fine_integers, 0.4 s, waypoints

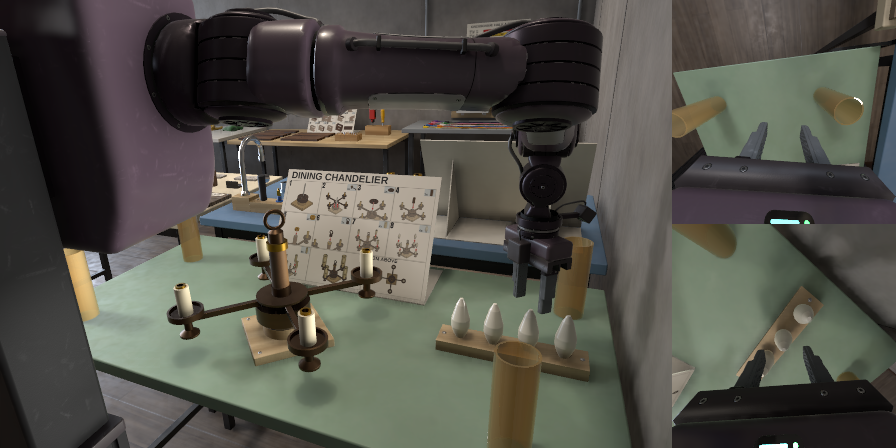R 411 -540 907, -1 -1 -100, -78 -62 1, 53. L 510 405 1019, 0 0 -100, 96 -26 0, 46. Base. Camera -360 -500 1308, 87 36 -33, 37 -93 -5
41066,-53960,90725,28187,-13548,-62,5316,51033,40475,101890,-24931,-19032,9,4634,0,0,0

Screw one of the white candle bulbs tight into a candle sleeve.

41121,-53998,82683,28262,-13601,103,5316,51055,40369,101881,-24936,-19028,11,4634,5,10,-3
